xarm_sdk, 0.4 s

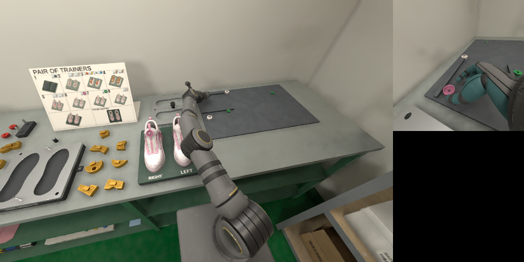R 766 -51 854, 74 3 -67, 5 -100 0, 25, tips 13 13 105, 13 65 106, 5 37 63. Base. Head -12 48. Camera 17 143 1390, 65 -14 -74, -21 -98 0
arm.set_servo_cartesian([766.4, -51.4, 854.4, 179.8, -47.9, 2.9])
arm.set_gripper_position(260)
arm.move_thumb(12.7, 13.5, 104.8)
arm.move_index(13.1, 64.6, 105.6)
arm.move_middle(5.4, 36.8, 62.7)
base.move(0.0, 0.0, 0.0)
head.move(-12.0, 48.1)

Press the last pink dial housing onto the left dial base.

arm.set_servo_cartesian([778.9, -50.8, 842.3, 180.5, -48.0, 2.4])
arm.set_gripper_position(259)
arm.move_thumb(12.8, 13.0, 104.8)
arm.move_index(13.1, 64.0, 105.6)
arm.move_middle(5.4, 36.8, 62.9)
base.move(0.0, 0.2, 0.0)
